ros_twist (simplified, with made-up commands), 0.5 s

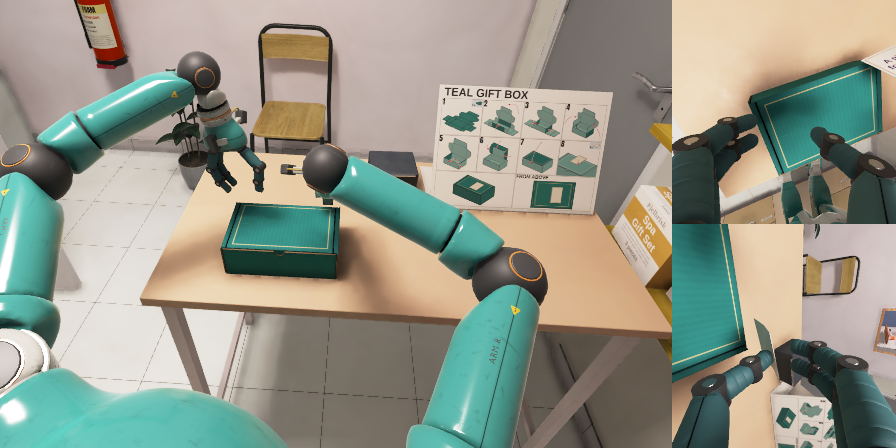R 665 39 177, 76 22 -60, 58 18 80, 17, tips 0 -20 145, 12 14 146, -12 14 147. L 613 209 149, 5 -22 -97, -8 -97 21, 55, tips 0 37 146, 12 -36 146, -12 -35 146. Base. Camera -10 -175 667, 72 21 -66, 31 -95 4

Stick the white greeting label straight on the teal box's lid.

right_twist: {linear: {x: -0.152, y: 0.088, z: -0.001}, angular: {x: 0.00, y: 0.00, z: 0.00}}
right_gripper: {position: 0.019}
right_thumb: {thumb_x: 0.000, thumb_y: 0.000, thumb_z: 0.003}
right_index: {index_x: 0.000, index_y: 0.000, index_z: 0.000}
right_middle: {middle_x: 0.000, middle_y: 0.000, middle_z: 0.000}
left_twist: {linear: {x: 0.001, y: 0.000, z: 0.000}, angular: {x: 0.00, y: 0.00, z: 0.01}}
left_gripper: {position: 0.055}
left_thumb: {thumb_x: 0.000, thumb_y: 0.000, thumb_z: 0.000}
left_index: {index_x: 0.000, index_y: 0.000, index_z: 0.000}
left_middle: {middle_x: 0.000, middle_y: 0.000, middle_z: 0.000}
cmd_vel: {linear: {x: 0.000, y: 0.000}, angular: {z: 0.000}}
